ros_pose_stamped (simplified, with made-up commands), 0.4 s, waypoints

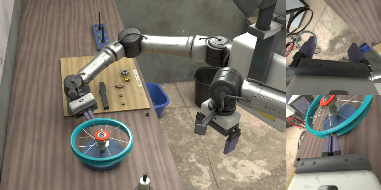R 593 -342 914, 11 92 -37, 93 -22 -28, 2. L 500 136 1140, 0 0 -100, 0 -100 0, 94. Base. Camera 1157 561 1830, -54 -60 -60, -77 64 5
right_pose: {position: {x: 0.5928, y: -0.3424, z: 0.9141}, orientation: {x: -0.696, y: -0.449, z: -0.356, w: 0.434}}
right_gripper: {position: 0.0022}
left_pose: {position: {x: 0.4999, y: 0.1362, z: 1.1399}, orientation: {x: 1.000, y: 0.000, z: 0.000, w: 0.000}}
left_gripper: {position: 0.0940}
base: {forward: 0.0000, left: 0.0000, turn_left: 0.000}

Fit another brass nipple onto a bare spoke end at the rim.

right_pose: {position: {x: 0.5934, y: -0.3418, z: 0.9140}, orientation: {x: -0.696, y: -0.448, z: -0.356, w: 0.434}}
right_gripper: {position: 0.0100}
left_pose: {position: {x: 0.4997, y: 0.1358, z: 1.1398}, orientation: {x: 1.000, y: 0.000, z: 0.000, w: 0.000}}
